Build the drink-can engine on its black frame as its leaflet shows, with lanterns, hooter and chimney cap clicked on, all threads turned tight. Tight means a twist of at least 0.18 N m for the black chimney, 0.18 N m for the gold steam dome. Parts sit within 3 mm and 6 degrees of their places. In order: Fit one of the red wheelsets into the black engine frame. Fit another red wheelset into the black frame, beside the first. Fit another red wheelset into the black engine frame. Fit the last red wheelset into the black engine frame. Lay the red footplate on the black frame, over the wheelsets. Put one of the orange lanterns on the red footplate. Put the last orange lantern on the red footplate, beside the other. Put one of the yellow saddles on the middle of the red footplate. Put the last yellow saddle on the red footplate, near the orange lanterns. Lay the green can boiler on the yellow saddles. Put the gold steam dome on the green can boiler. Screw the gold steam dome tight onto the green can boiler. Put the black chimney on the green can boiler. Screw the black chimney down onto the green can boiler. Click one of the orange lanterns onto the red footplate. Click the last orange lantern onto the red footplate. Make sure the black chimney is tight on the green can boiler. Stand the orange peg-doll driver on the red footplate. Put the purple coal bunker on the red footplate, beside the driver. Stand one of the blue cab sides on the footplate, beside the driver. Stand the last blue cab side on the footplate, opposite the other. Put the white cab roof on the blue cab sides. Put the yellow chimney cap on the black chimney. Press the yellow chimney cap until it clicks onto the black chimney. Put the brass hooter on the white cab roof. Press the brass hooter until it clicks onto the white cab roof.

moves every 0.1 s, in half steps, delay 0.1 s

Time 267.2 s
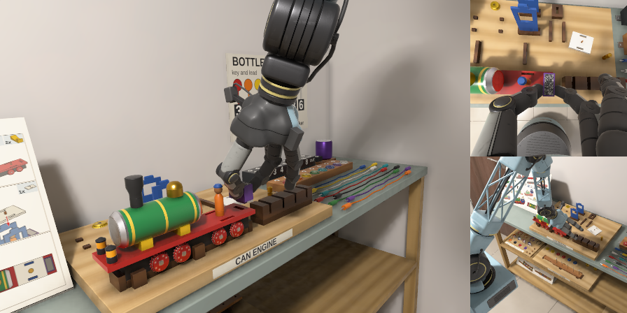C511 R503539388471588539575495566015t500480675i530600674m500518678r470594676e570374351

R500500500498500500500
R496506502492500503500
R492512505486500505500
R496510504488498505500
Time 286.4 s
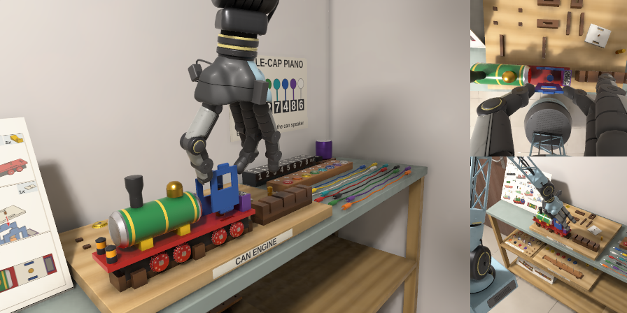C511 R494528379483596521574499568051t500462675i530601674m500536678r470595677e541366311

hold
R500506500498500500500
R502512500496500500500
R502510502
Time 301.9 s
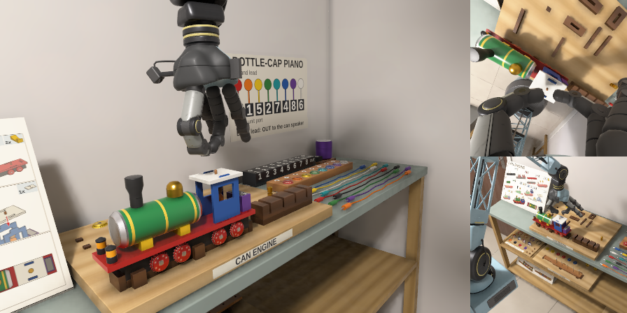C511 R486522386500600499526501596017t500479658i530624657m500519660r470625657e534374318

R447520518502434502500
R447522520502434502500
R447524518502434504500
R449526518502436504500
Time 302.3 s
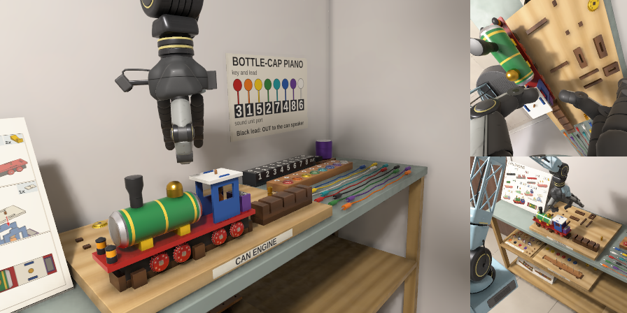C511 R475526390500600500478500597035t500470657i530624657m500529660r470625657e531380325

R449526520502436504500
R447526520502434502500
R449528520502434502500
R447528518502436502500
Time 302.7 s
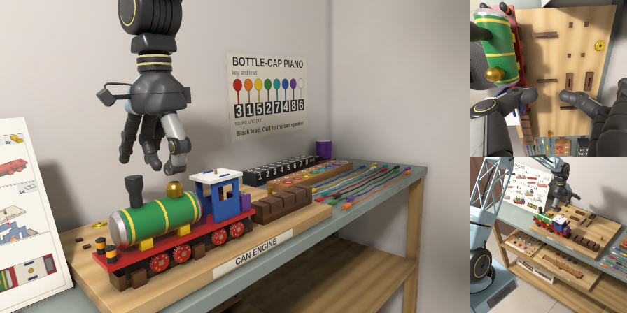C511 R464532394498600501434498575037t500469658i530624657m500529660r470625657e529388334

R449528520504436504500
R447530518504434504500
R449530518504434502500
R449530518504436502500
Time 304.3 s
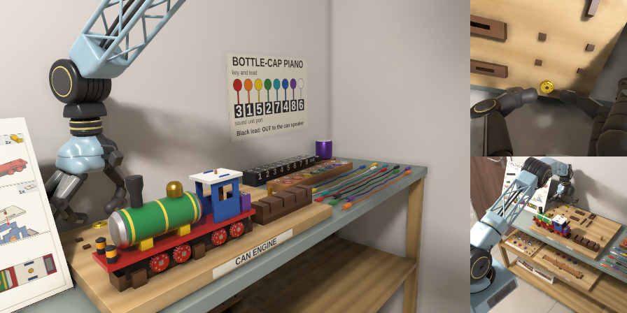C511 R424557408495600504438500421037t500469658i530624657m500529660r470625657e517434357

R502512502
R504522504
R504522504
R502516502
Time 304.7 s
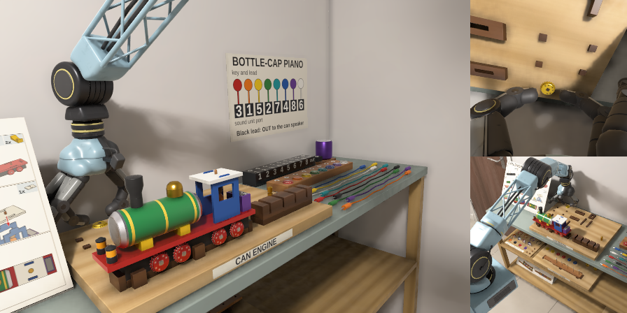C511 R424559408495600504438500422037t500469658i530624657m500529660r470625657e517435357

hold
R502504500
hold
hold
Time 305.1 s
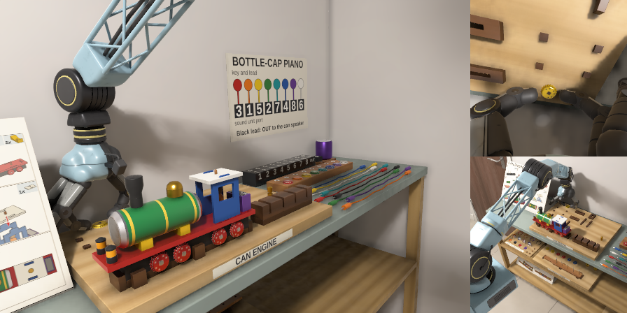C511 R425562409495600505438500422037t500469658i530624657m500529660r470625657e517436357

Rt500504500m500498500
Rt500507500m500495500
Rm500495500
Rm500495500
Rm500495500
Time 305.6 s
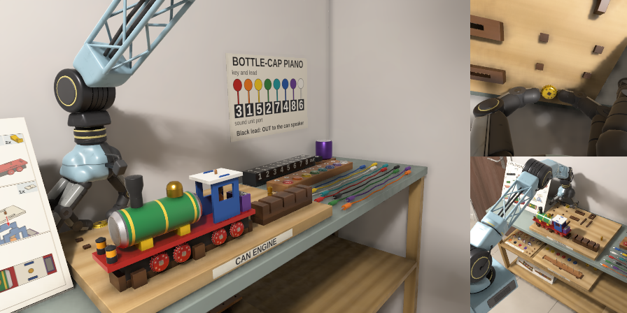C511 R425562409495600505438500422028t500474658i530624657m500525660r470625657e517436357

Rt500502500m500495500
Rt500502500m500495500
R500500500t500499499i500499501m500497498r500499501
R500500500t500501498i500494505m500495497r500495505
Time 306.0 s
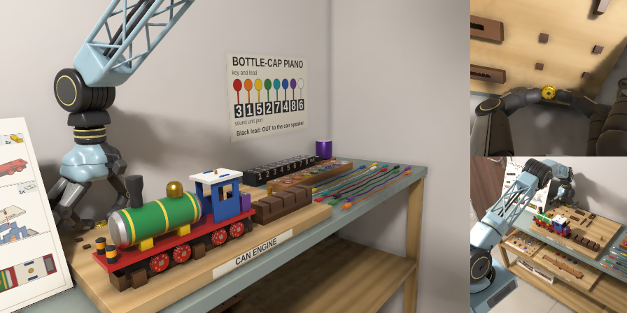C511 R425561409495600505438500422023t500476659i530624657m500522661r470625657e517436357

Ri500493506r500493506
R500498500t500504499i500492506m500495498r500493506
R500490500i500492506r500492506
R502482500i500492506r500492506
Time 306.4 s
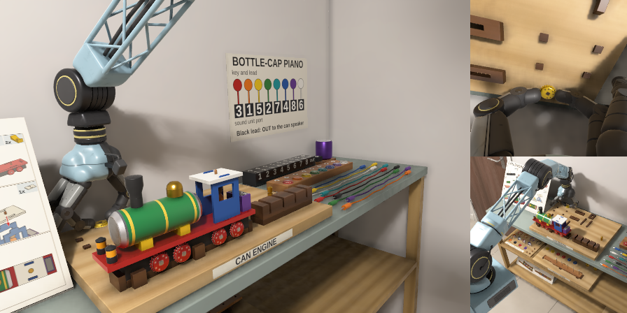C511 R425561409495600505438500422023t500475658i530616663m500521660r470618663e517436357

R508474499502498500500i500492505r500492506
R516468497500494500500t500503498i500492505r500492505
R536452497500482500500i500492505
R556438497500470498500i500493504
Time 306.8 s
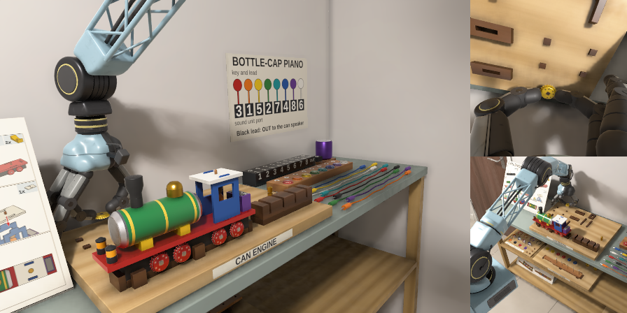C511 R427555408495600505440501420023t500475658i530607670m500521660r470607670e519431357

R562420497498454498500r500496502
R555410491498440498500i500497502r500495502
R550410478498434498500
R549412458498432498500r500497502
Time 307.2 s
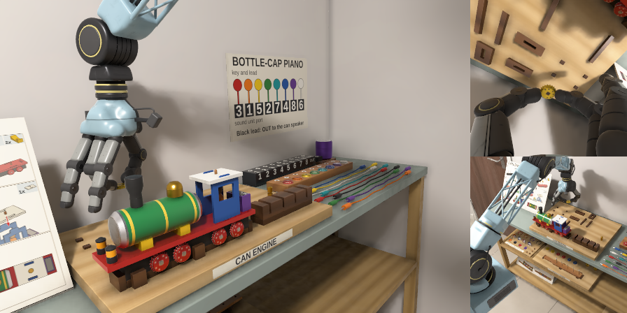C511 R440539407494600503474501404023t500475658i530601673m500521660r470602673e531414360

R547420438498436498500
R548430426498442498500
R549444414498450498500
R547454408498458498500
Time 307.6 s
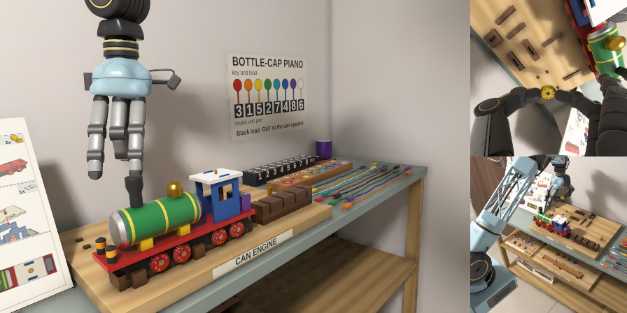C511 R450523393494600501519502402023t500475658i530600674m500521660r470600674e545396359

R544466402496468498500
R542478396496478498500
R536492395498488498500
R530506399
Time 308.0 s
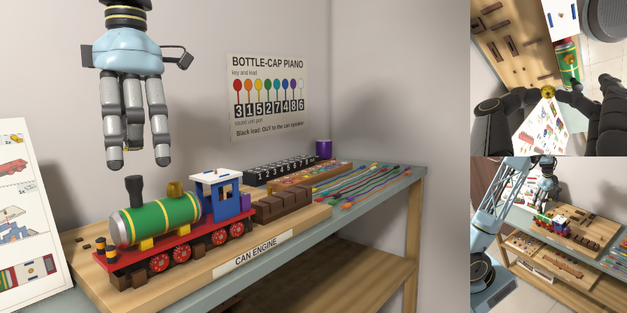C511 R460517372495600499539501408023t500475658i530600674m500521660r470600674e555382352

R520522420
R512530449
R504522476
hold
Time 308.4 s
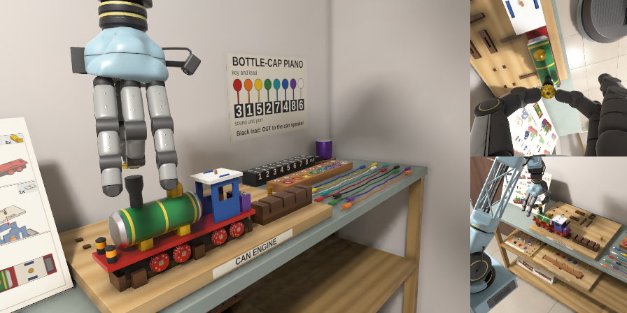C511 R464521358495600499539501408023t500475658i530600674m500521660r470600674e554377346

hold
hold
R500510504500498502500
R501516508500498504500
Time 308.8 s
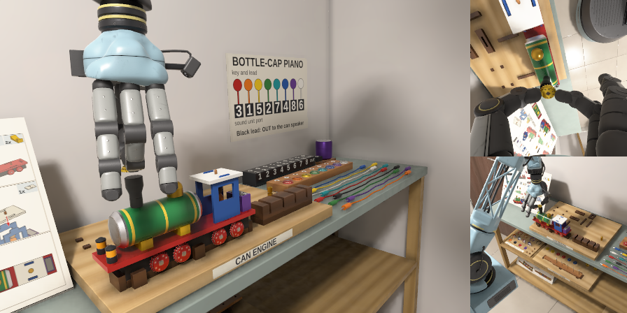C511 R463522357495600498540500408023t500475658i530600674m500521660r470600674e554378346

R500512506
hold
hold
hold
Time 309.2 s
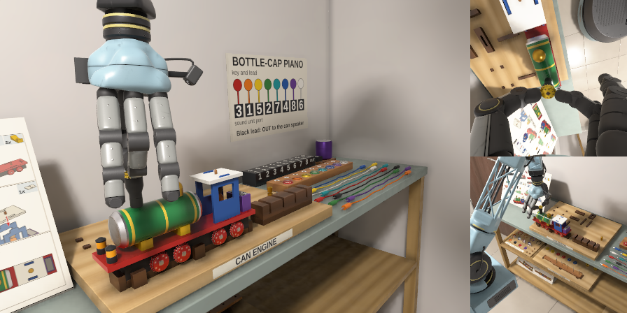C511 R463524358494600498540501408023t500475658i530600674m500521660r470600674e554379347

R500502502
R500504502
R498506500500500498500
R500506500
hold
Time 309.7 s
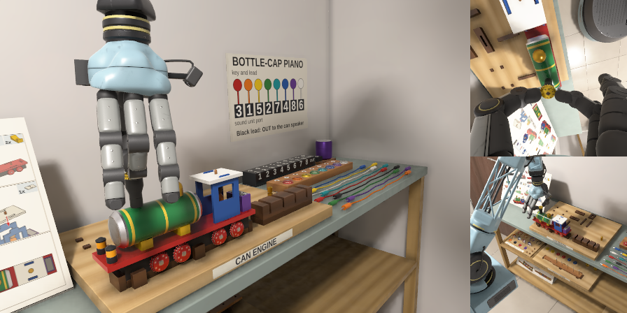C511 R463525359494600498540501408023t500475658i530600674m500521660r470600674e553379347

hold
Rt500502499
Rt500501500m500499500
Rt500499500m500501500
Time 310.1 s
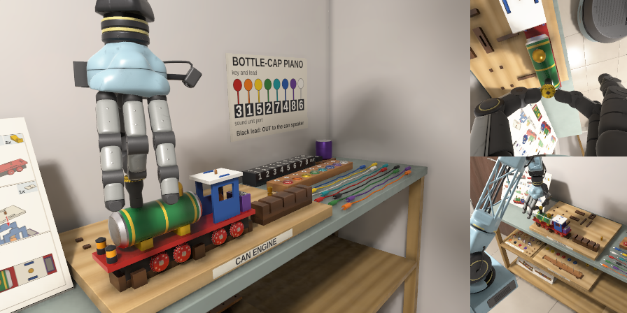C511 R463525358495600498540501408021t500476658i530600674m500520660r470600674e553379347

hold
Rt500498500m500501500
Rt500497500i500506497m500504500r500506497
Rt500495500i500515491m500506500r500515491
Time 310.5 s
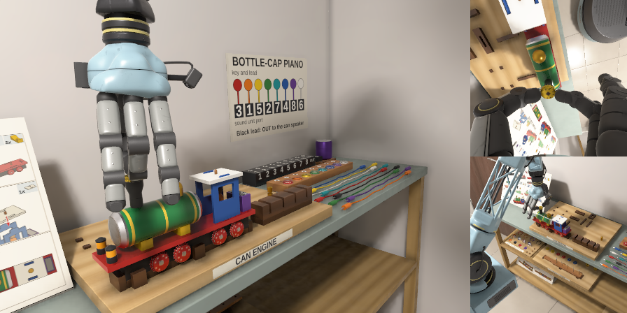C511 R463525359495600498540501408024t500474658i530601674m500521660r470600674e553379348

Rt500496500i500515490r500516490
Rt500498500i500511492r500513491
Ri500505496m500502500r500509493
Ri500506495m500501500r500506495
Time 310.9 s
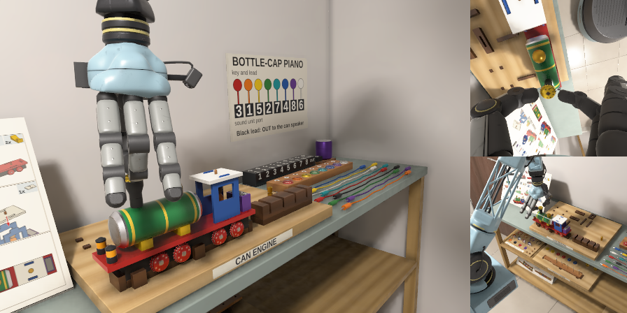C511 R463525359495600498540501408033t500471658i530614666m500527660r470618663e553379348

Rr500505495
R500498500i500505496r500504496
R500490500i500505496
R500482500i500505496r500503497
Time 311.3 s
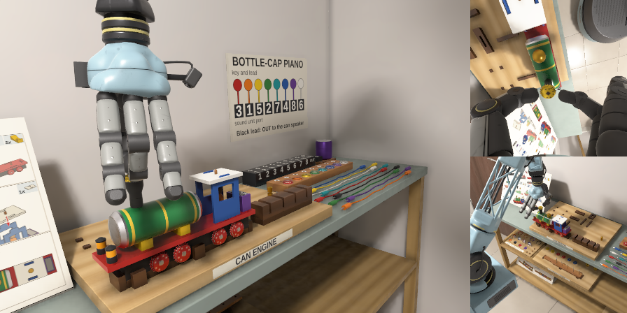C511 R463525359495600498540501408034t500470658i530618663m500527660r470620661e553379347

R500484498i500505495
Ri500504496
R500500500i500504496r500503497
Ri500503497r500503497
Rt500502500i500505496m500498500r500506495
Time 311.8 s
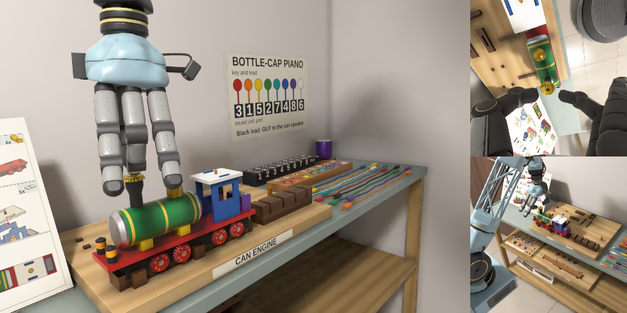C511 R463522358495600498540501408034t500470658i530620661m500527660r470618662e554378347

Rt500505500m500495500
hold
Rt500504500m500495500
Rt500503500m500495500
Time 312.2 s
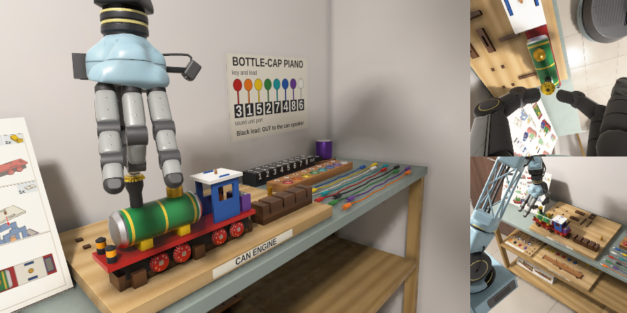C511 R463522358495600498540501408026t500474658i530623659m500523660r470624658e554378347

Rm500495500
Rt500503500m500495500
Rt500504500m500495500
Rt500504500m500495500
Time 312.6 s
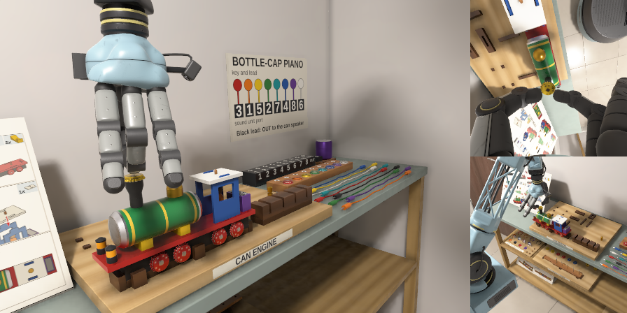C511 R463522358495600498540501408017t500477658i530623659m500517660r470624657e554378347

Rt500504500m500495500
Rt500504500m500495500
Rt500504500m500495500
Rt500505500m500495500
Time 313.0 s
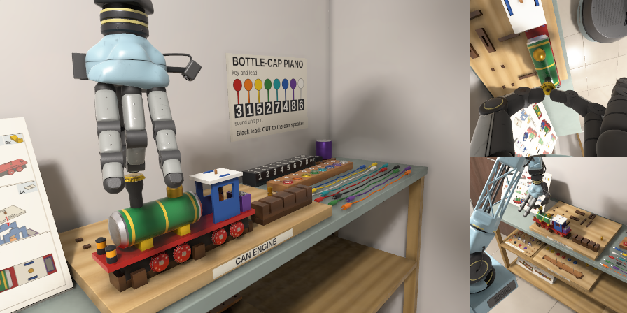C511 R463522358495600498540501408007t500481658i530623659m500511660r470624657e554378347

Rt500505499m500496500
Rt500505499
R500504502502500496500t500505499e483500489
R500510502505500492500t500505500e473504484
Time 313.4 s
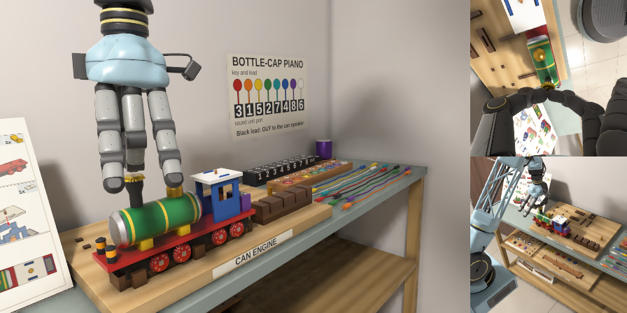C511 R463523358495600498540500408000t500486658i530623659m500507660r470624657e554378347

R498512500503500492500t500500499m500498499
R500512500t500501499i500499501m500496498r500498502
R502512502t500504497i500497502m500491495r500496503
R502514502t500510494i500496503m500482489r500494505
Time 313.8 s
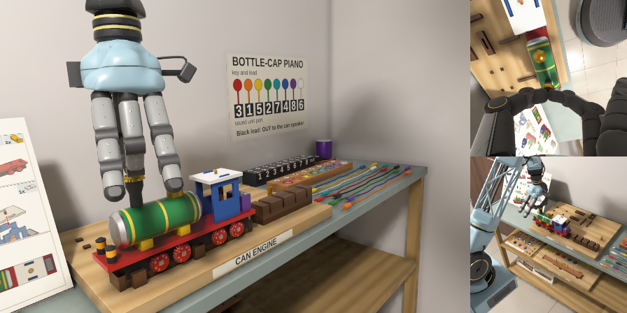C511 R463524359499600500540500408000t500488657i530622659m500507660r470624658e550379345

R502518502t500516490i500494505m500475482r500493506
R502520500i500492506m500475482r500492506
Ri500492506m500476484r500492506
Ri500492506r500492506
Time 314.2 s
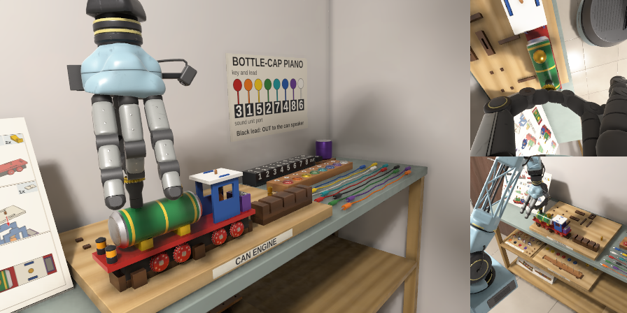C511 R463525359499600500540501408000t500489655i530614666m500506657r470614666e549380345

R502504500i500492505r500492505
R502492500
R502480500i500497502r500497502
R502472500i500495502r500496502
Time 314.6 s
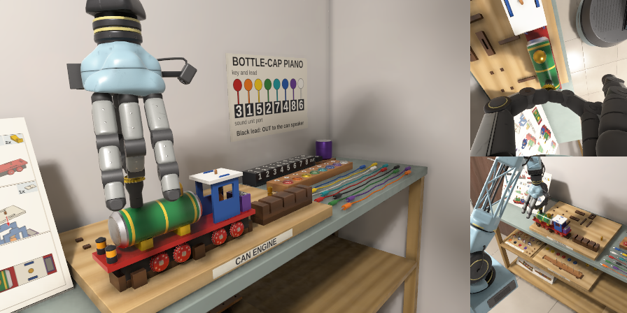C511 R463524359499600500540500408000t500489656i530605672m500506658r470605672e550380345

R502480500
R500492500i500497502r500497501
Ri500495502r500497502
Rr500496502
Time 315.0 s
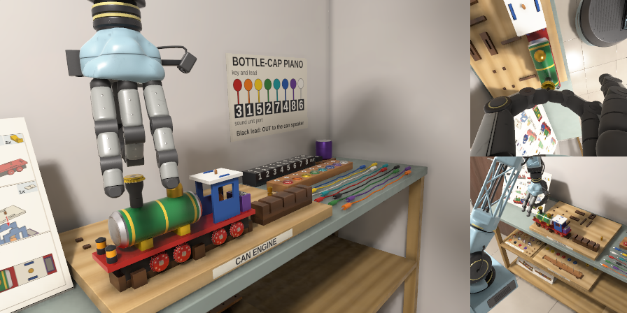C511 R463521359499600500540500408000t500489656i530602674m500506658r470602673e552378344

R502498500i500498501
R500486500t500513492i500494502m500478485r500496502
R500472500t500509494i500491504m500483489r500493503
R500478500t500505496m500489493r500491504
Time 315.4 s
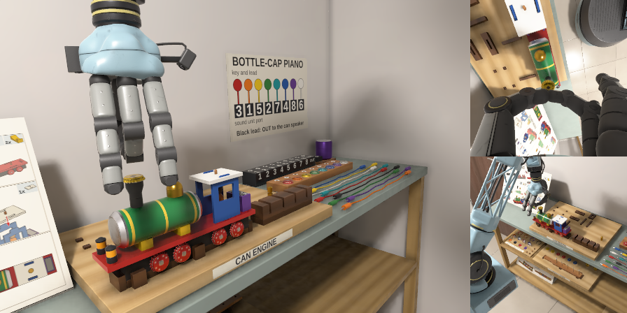C511 R463519359499600500540500408000t500489656i530594676m500506658r470597676e552377344

R500492500t500501499i500491503m500495497r500491504
Rt500497500i500492503m500501500r500493503
Ri500505498m500502500r500503498
Rt500498501i500512495m500502501r500509495
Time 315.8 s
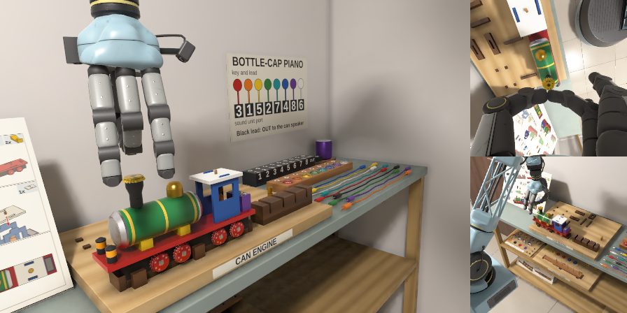C511 R463517359499600500540500408000t500486657i530584680m500507659r470587680e553376343

Rt500491508i500516493m500509508r500513494
Rt500468521i500517491m500535521r500517491
Rt500442522i500520488m500560521r500523486
Rt500434512i500516490m500570510r500523484
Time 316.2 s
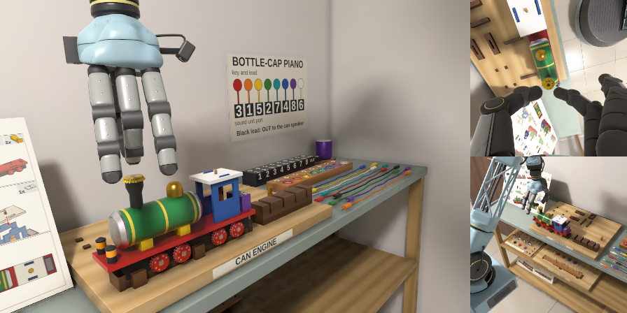C511 R463517359499600500540500408038t500468672i530603672m500529676r470604672e553376343

Rt500450500i500514490m500547499r500517487
Rt500472494i500510492m500525495
Ri500508493
Rt500494497i500505496
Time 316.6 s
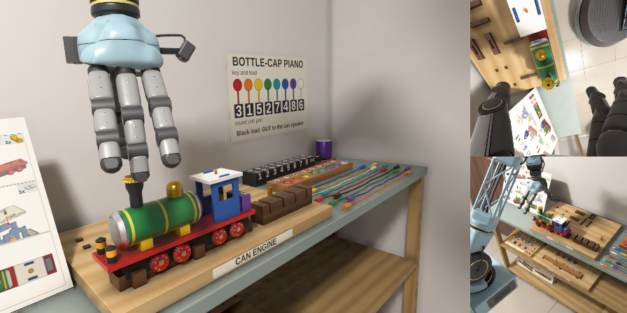C511 R463517359499600500540500408152t500410677i530621660m500589679r470624657e553376343

R502500504500502500500t500499499i500503498m500500499
R511498517500514500500t500504499m500495499
R523496534500528500500t500508500m500491500
R534500547500540500500t500510500m500490500
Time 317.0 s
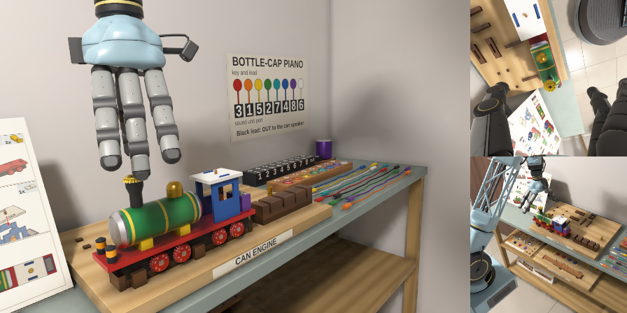C511 R465517361499600500534500406152t500411676i530625657m500586679r470624657e554376343

R539504557500546500500t500511500m500490500
R541508561498550500500t500509499m500490499
R541508563500550500500t500507499m500490499
R543510563500550500500t500506499m500490499
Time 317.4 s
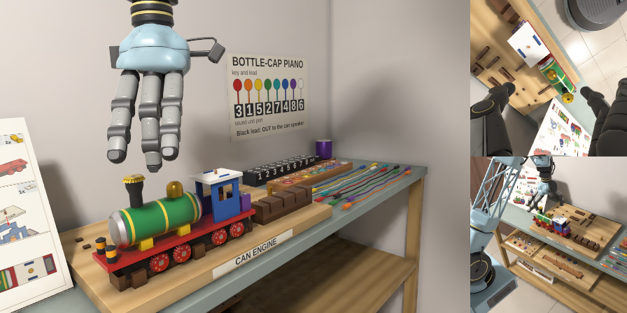C511 R473518373499600500499500400126t500423676i530625657m500573678r470625657e557374344

R541510561500550500500t500506500m500490500
R541512563500552500500t500507500m500489500
R541512563500552500500t500508500m500489500
R541512561500550498500t500509500m500489500
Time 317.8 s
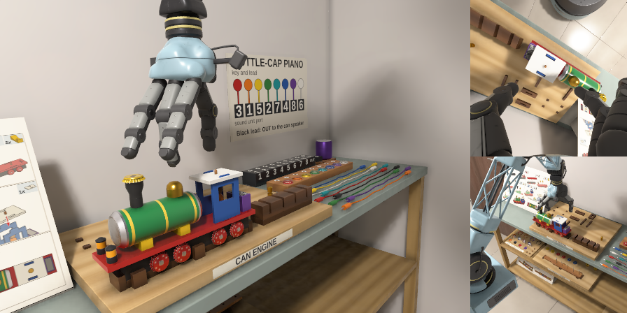C511 R482520387499600500461499408107t500430676i530625657m500560678r470625657e559375346

R541514561500550498500t500509500m500489500
R541516561500550500500t500509500m500488500
R543516561500550500500t500509500m500488500
R541514561500550500500t500509500m500488500
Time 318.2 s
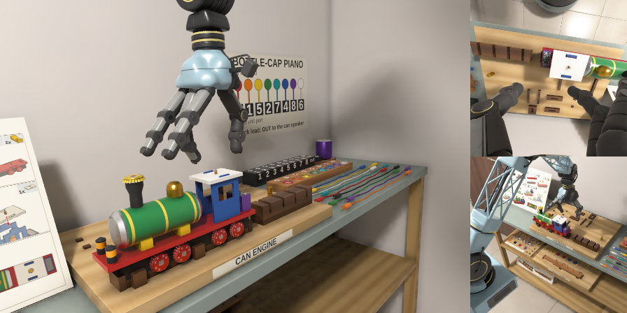C511 R491523400499600499430499429083t500440676i530625657m500546678r470625657e560376349

R541516563502550500500t500509500m500489500
R541520563502550498500t500509500m500489500
R541522561500550500500t500510500m500489500
R541522561500550500500t500511500m500488500
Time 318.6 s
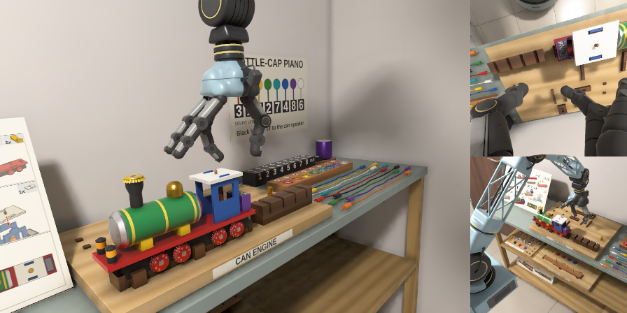C511 R499527413499600500408499460059t500450676i530625657m500532678r470625657e561380353

R543524561500550500500t500512500m500495500
R541526561500550500500t500512500m500496500
R541528561502550500500t500512500m500497500
R541534561502550500500t500512500
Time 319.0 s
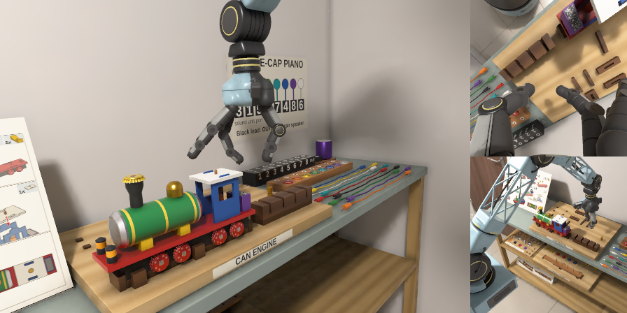C511 R508532426499600500400499497038t500463676i530625657m500524678r470625657e561385358

R539538559500550500500m500499500
R536546553500544500500t500507498i500497502m500488497r500498502
R530548548502536500500t500502500i500499500m500499500r500500501
R521546530502524500500t500503500i500501499
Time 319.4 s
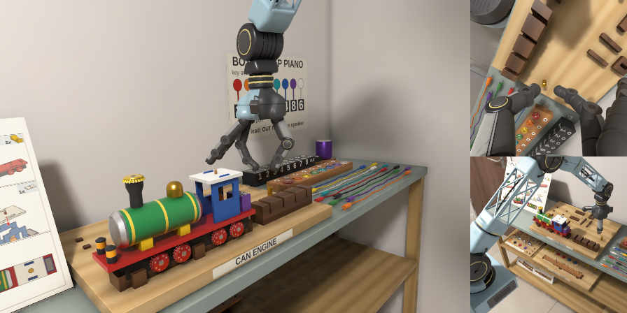C511 R516541439499600500405499532021t500473675i530623658m500517677r470624657e559393365

R511540515500514500500t500507498i500500501m500494498r500498502
R504524506500506500500t500514495i500496503m500480492r500493506
Rt500501500i500501500m500503501r500501499
Rt500497502i500502498
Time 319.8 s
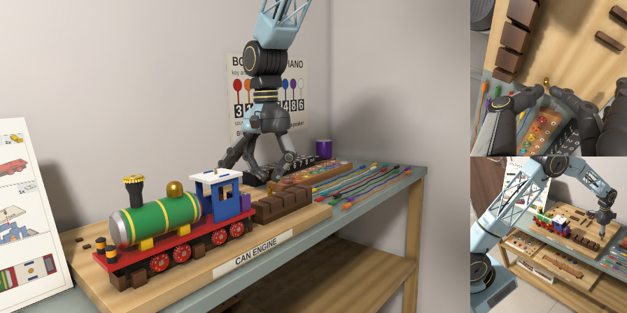C511 R518548442499600500409499541003t500481673i530621660m500507673r470621660e558399369

hold
R500502500
R504516496502500498500
R507532489
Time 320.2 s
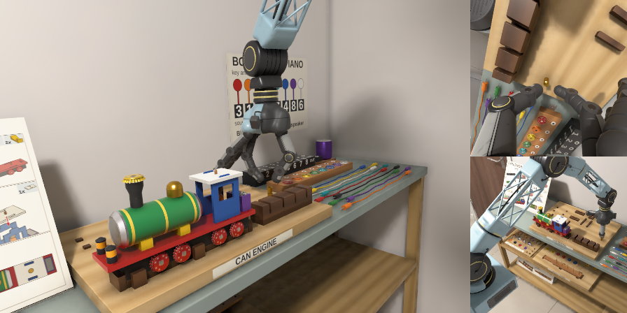C511 R518548442499600500409499541021t500477676i530624657m500521678r470625657e558399369

R505534492502500498500
R504526498
R500514500
hold
